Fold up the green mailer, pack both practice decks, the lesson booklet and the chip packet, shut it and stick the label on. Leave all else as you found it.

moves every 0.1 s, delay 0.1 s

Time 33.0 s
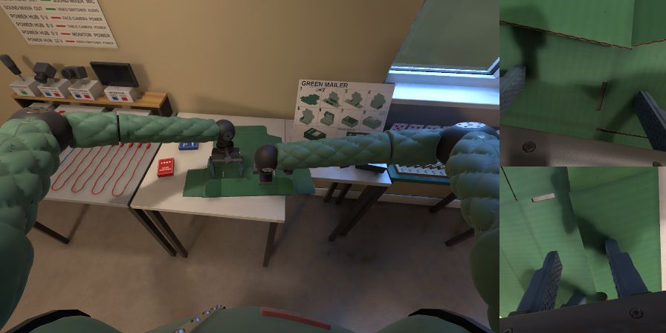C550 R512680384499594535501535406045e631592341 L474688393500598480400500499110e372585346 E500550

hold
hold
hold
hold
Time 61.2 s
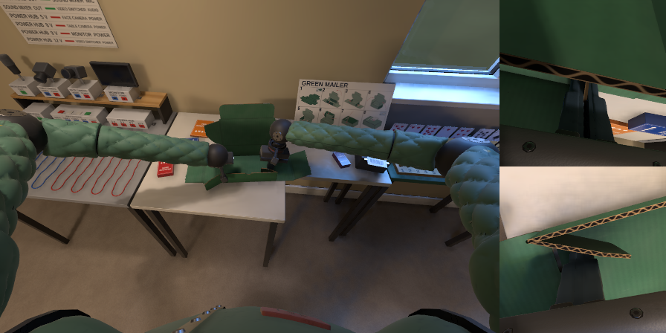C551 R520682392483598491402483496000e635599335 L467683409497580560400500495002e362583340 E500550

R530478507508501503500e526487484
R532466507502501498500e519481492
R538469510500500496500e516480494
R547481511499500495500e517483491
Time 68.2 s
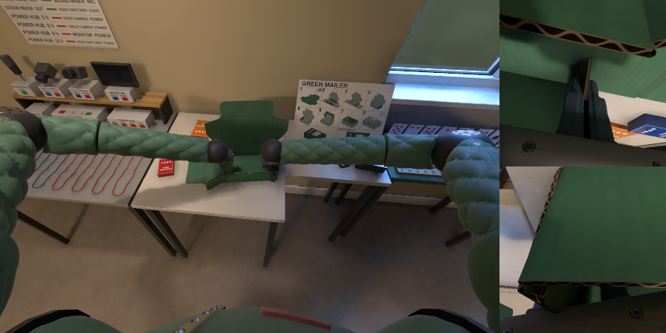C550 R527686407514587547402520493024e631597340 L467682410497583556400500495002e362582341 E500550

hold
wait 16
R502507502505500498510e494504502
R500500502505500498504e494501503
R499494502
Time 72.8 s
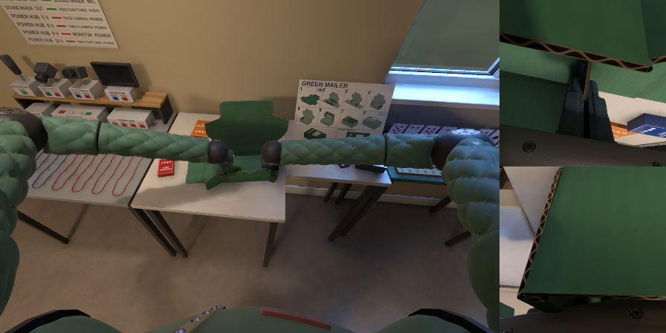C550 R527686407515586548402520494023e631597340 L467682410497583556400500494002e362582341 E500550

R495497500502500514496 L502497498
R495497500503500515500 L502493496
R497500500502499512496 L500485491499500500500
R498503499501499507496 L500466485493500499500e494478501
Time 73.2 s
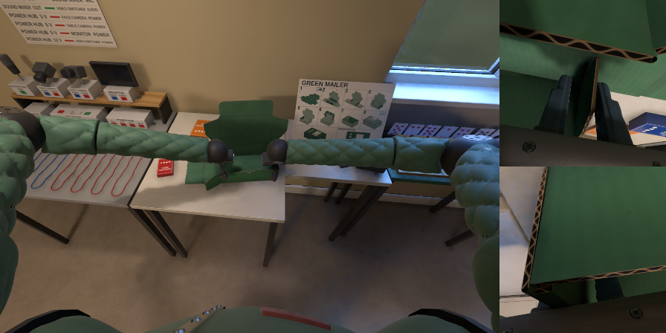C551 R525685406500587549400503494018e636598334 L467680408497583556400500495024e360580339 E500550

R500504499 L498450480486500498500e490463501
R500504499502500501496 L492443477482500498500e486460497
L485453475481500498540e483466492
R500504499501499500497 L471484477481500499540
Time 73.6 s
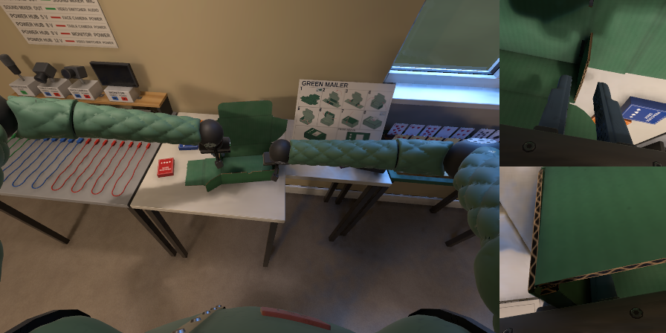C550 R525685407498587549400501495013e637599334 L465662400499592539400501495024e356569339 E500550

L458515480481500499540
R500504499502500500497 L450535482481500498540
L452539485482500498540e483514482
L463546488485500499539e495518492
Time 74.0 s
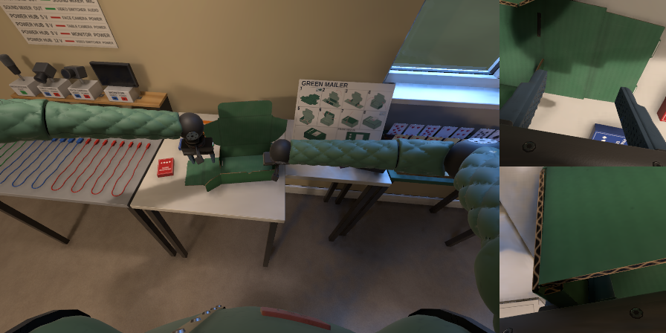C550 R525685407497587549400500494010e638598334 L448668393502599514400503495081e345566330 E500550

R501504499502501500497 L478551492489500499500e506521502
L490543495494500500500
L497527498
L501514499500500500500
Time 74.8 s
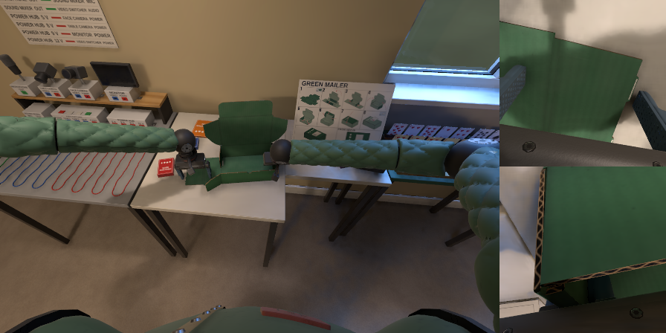C550 R525685407497587549400500494010e638599334 L440689390502600501400502494109e345575329 E500550

L502505499500500499496
L502506499500500500496
L502507499
L502508499501500500496
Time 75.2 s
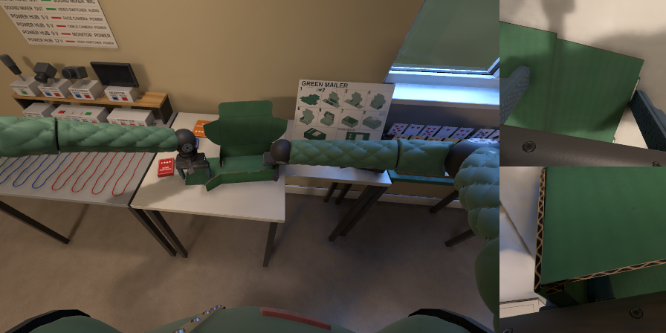C550 R525685408497587549400500493010e638599334 L440689391502600500400502494102e345575329 E500550

L502509499500500501500
L502505499500500508496
R500504499 L502501499499500516500
L503499499499500522500
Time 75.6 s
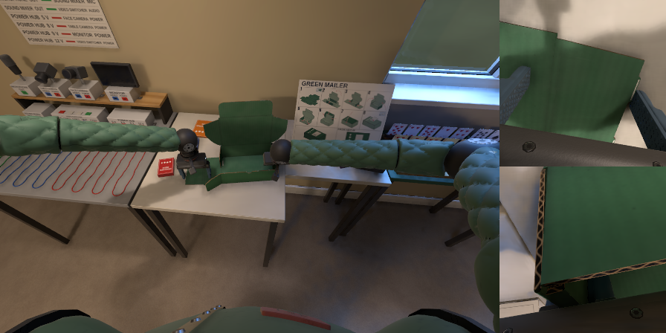C550 R526685408497587549400500493009e638599334 L441688391497600500400497494101e347575330 E500550

L505498499499500523500e540494534
L505498499499500522505e543494534
L506499499499500522500
L507500499499500522505
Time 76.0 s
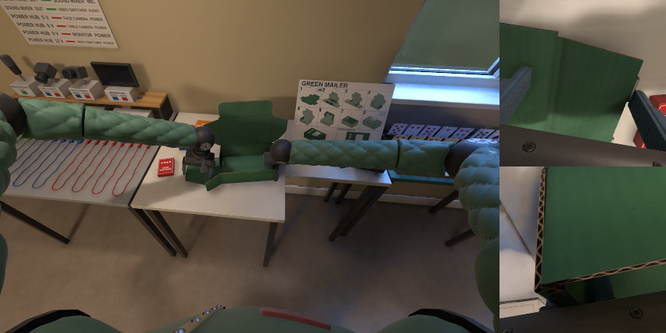C550 R525686408497587549400500493009e638599334 L441684391465594498406465494098e362569344 E500550

L508501500499500521500
L508502499500501520505
L509503499500501519505
L506506499500500512505
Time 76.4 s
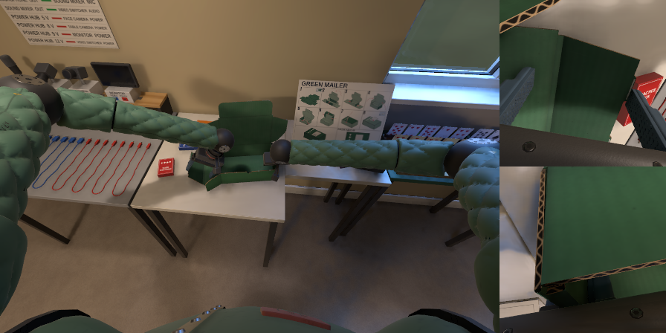C550 R525686408497587549400500493009e637599334 L444681391442581497419442495092e374569352 E500550

L503508499500500504505
L501510499501500499505
hold
hold
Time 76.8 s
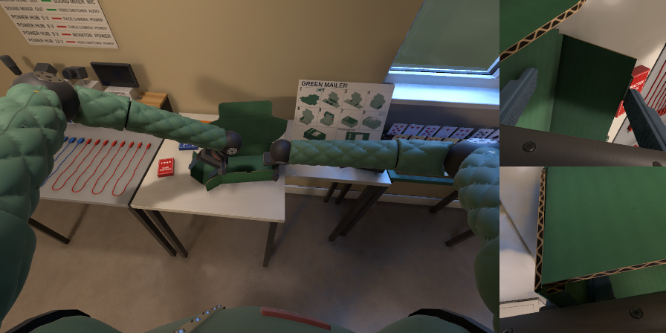C550 R525686408497587549400500493009e637599335 L445680392435576496424435496088e382569356 E500550

L496499498501500488511e478496490
L493487498502500478500e454488478
L494472498502500472500e440485468
L499460496503500471460e441486464
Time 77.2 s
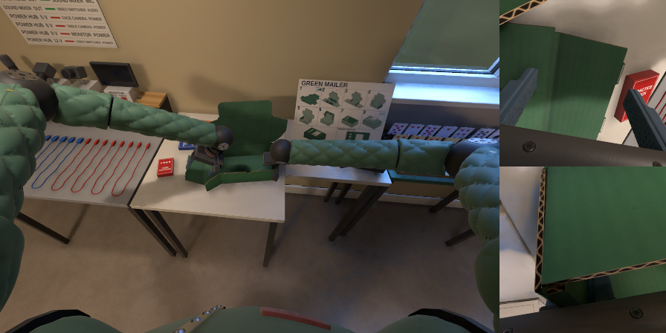C551 R525685406497587549400500493009e638598333 L443675390454589497411454495099e367564347 E500550

L510464484507501475460e451490467
L521475471511502480460e466499474
L529483464513502482460e472505477
L530488464514502482460e476510478
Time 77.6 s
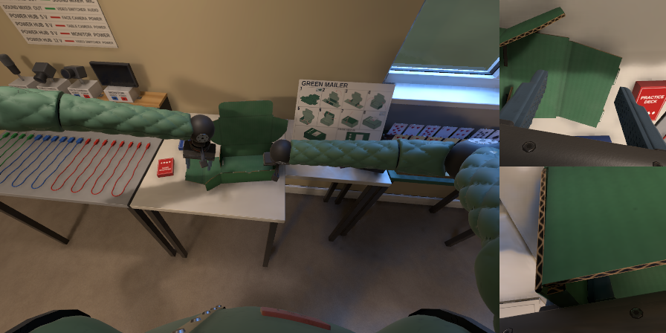C550 R525685407497587549400500494009e638598333 L449665383481598509402482494058e353561337 E500550

L532497467513502482460e484516483
L532508471513502483460
L528524479511501486460
L521535488508501490478
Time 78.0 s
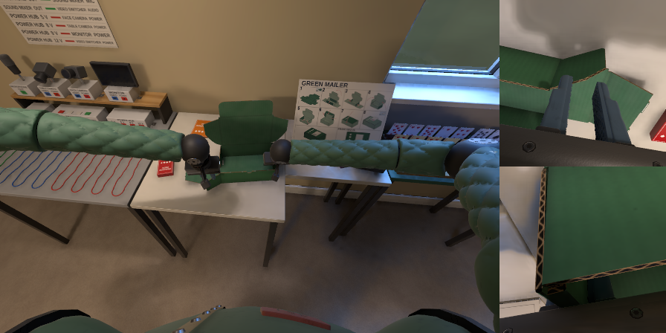C550 R525685407497587549400500494009e638598334 L461665370505596527400507495011e344567329 E500550

L512543498504501494500e508531500
L502541506e509523502
L490522514e502507500
L480502519e493494495
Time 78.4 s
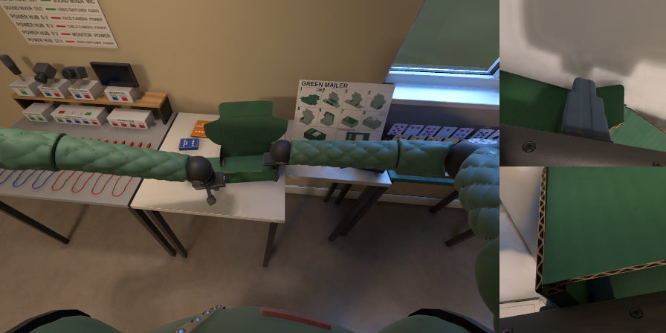C550 R525686407497587549400500494009e638599333 L465682370512594532401514497000e345579328 E500550

L478492525500500499500e492488495
L484495527498500498500
L493498529496501496500
R499504499501500500500 L501499529494501494500
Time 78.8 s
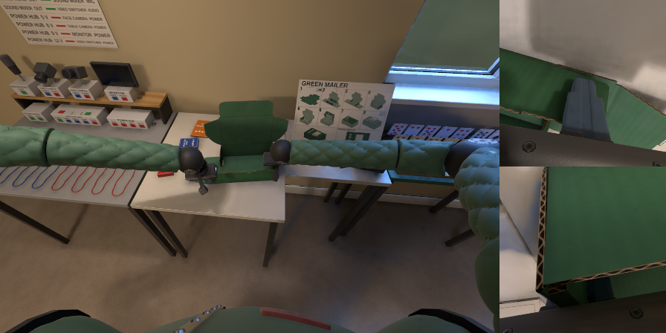C550 R526685407497587549400500494009e638599334 L458681381514594530401516497000e342576325 E500550

L510500526491502493500
L516500522488502495500e523496523
L522501518487501497500e530497528
R500504499 L526501512487501499500
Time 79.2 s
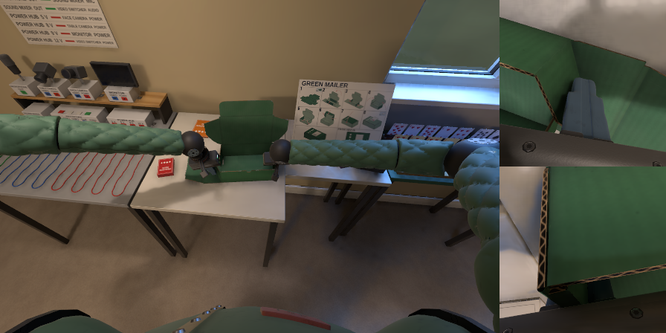C550 R526685407498587549400501494009e638598334 L462681392523596516403524496000e347574330 E500550

L526502504488501502500
L524502498489502504500
L521502493490501505500
L519502490491501504500
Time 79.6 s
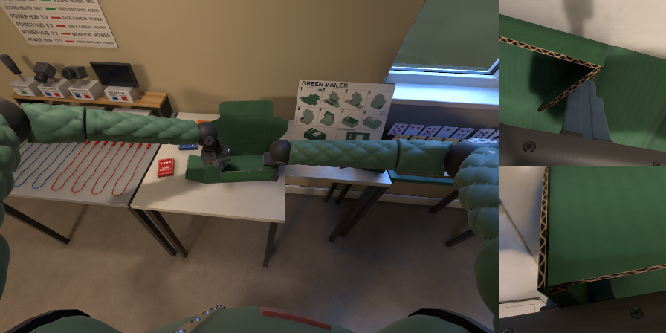C550 R525686407498587549400501494009e638599333 L472682393520598498402520494000e358574339 E500550

L514502489492501504500
L511502489494501503500e518504511
L506500492e513502508
hold
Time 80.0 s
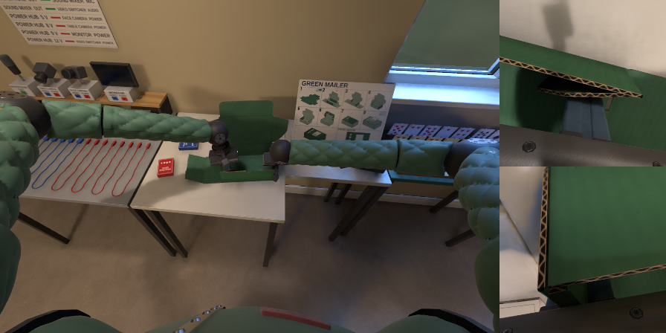C551 R525685407498587549400500494009e637598333 L477684389515598488401514494000e366575345 E500550

hold
L498499500
L492498506504499498500
L485496512508499496500
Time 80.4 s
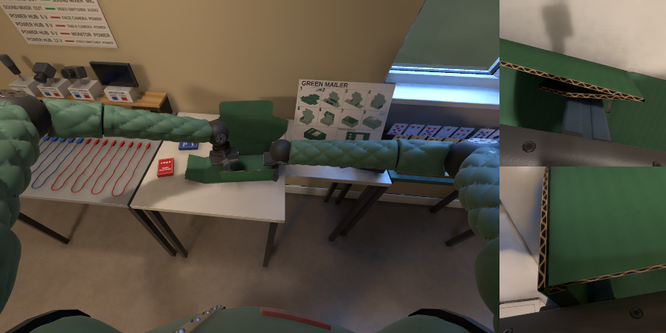C551 R525685407497587549400500494009e638598333 L477683389515598488401514494000e366574345 E500550

L477494511512499494500
L471491507513499494500
L468478504509499497500e471488480
L468466504503500502500e478479486
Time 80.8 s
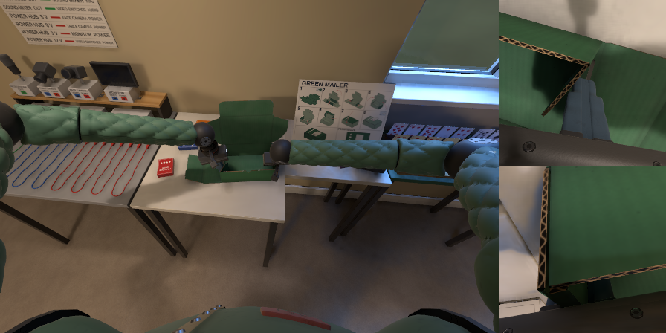C550 R525685407497587549400500494009e638598333 L465679394522597505403523495000e353571335 E500550

L462469505499500504500e482479488
L454481505498500505500
L447490504498500505500
L446495505498500505500e482494483
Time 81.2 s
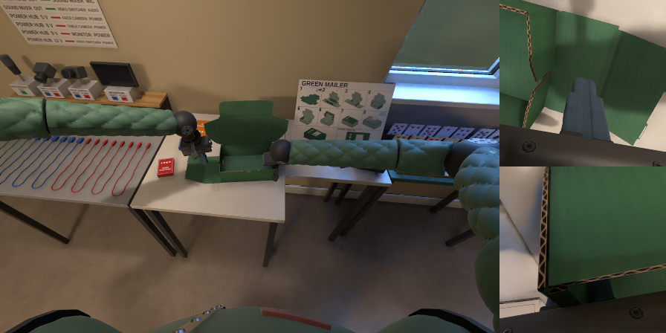C550 R525685407497587549400500494009e637598333 L449670396517598504402517495000e345565330 E500550

L446500505498500505500e485495485
L451506505499500505500e489500488
L465523503499500505500e499508498
L482537501499500505500e510516509
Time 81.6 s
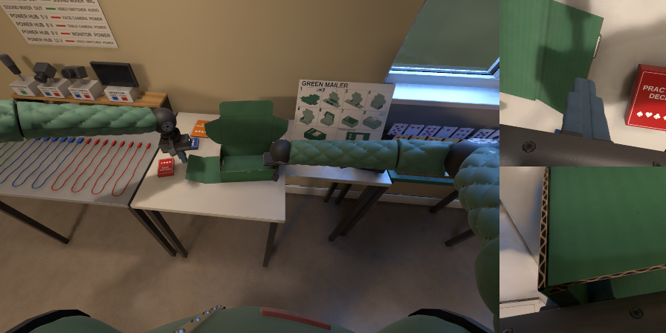C550 R526685407498587549400501494009e638598334 L428672398511599502401511494000e337562322 E500550

L495529500e512515511
Le508509507
hold
hold
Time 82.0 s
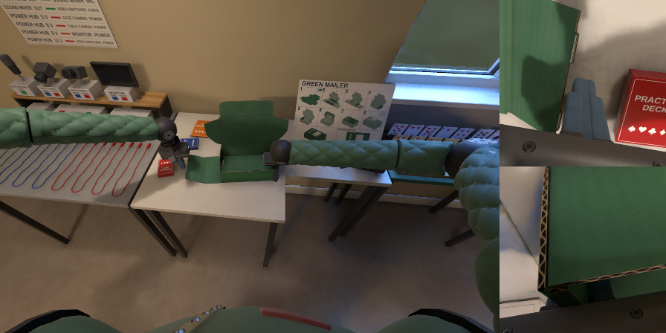C551 R526686407498587549400501494009e638599333 L425682398507600501400507494000e338566323 E500550

hold
L501499499
L503503499500500498500
L508511499499500493500
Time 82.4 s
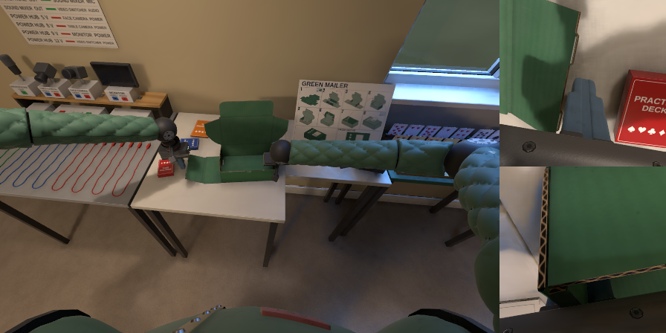C550 R526686407498587549400501494009e638599333 L425682398508600501400508494000e338566323 E500550

L512510500499500488500
L516498501501500485500
L521488501501500486500e499506498
L530489500501500490500
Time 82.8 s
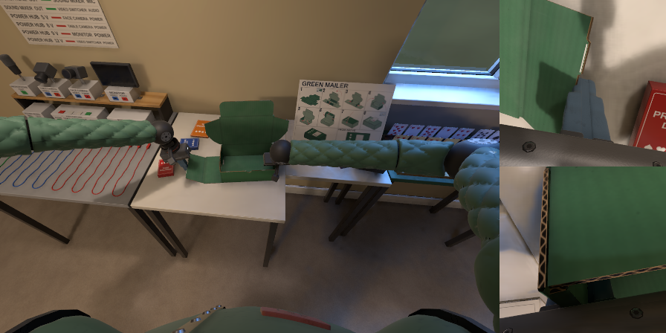C550 R526686407498587549400501494009e638599333 L430684399524597501403524494000e337571320 E500550

L535493500501500493500
L528494501501500494500
L521495500500500491500
L517492500500500487500
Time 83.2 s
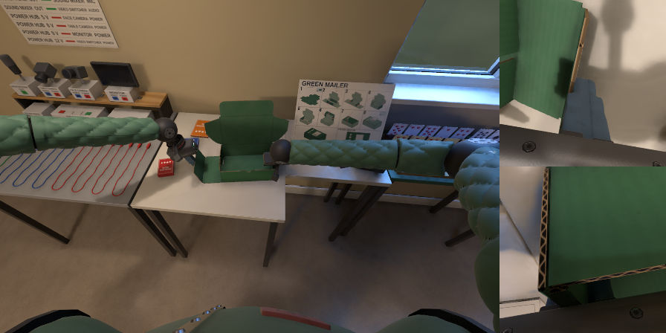C550 R526685407498587549400501494009e638599334 L441679400535594502406535495000e338572322 E500550

L519484500501500488500
L523474501e504498505
L526471501500500500512e512490516
L529474501500500505500
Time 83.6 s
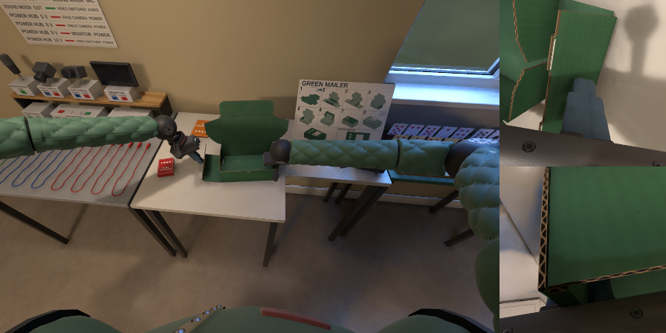C550 R526685407498587549400501494009e639598334 L449672400546589503412546495000e337573319 E500550

L528481500499500510535
L527486500499500513500
L524490500499500514522
L520494500500500515500
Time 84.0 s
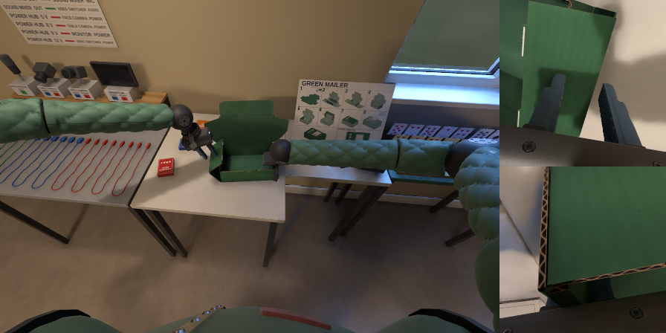C550 R525685407498587549400501494009e638598333 L460665400531595501405531494055e347566332 E500550

L517497501502500518515e539485534
L514499501506499523500e544481536
L512503502510499521511e541485531
L509510502513499514500e529498520
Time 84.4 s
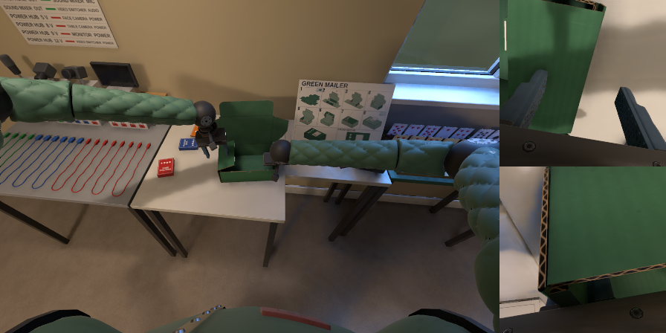C550 R525686407498587549400501494009e638598333 L466665401507600507400507494079e358560341 E500550

L505515502515499506507e516507510
L503520501515500502500e509513505
L503521501515500501477
L504520502516500501500
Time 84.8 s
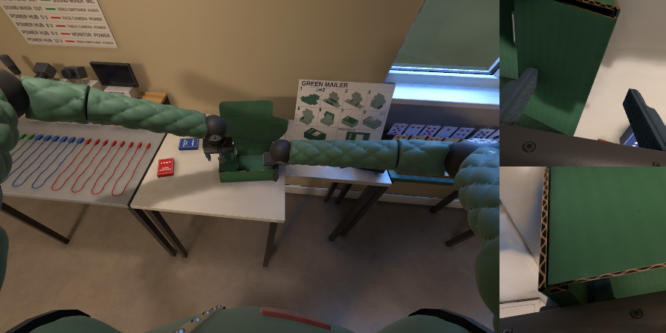C550 R525685407497587549400500494009e637598334 L468672402499596527400500494088e364560346 E500550

L504520502516500502460
L502518501515501502460
L498513501512501504467
L493508500506500509500e514505508
